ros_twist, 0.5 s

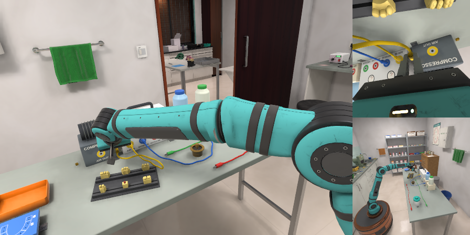R 786 610 73, 64 6 -77, -10 100 -1, 12. Camera 37 513 496, 90 -19 -39, -24 -97 -8

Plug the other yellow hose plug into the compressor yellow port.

twist: {linear: {x: 0.003, y: 0.086, z: -0.035}, angular: {x: 0.00, y: 0.03, z: 0.22}}
gripper: {position: 0.000}
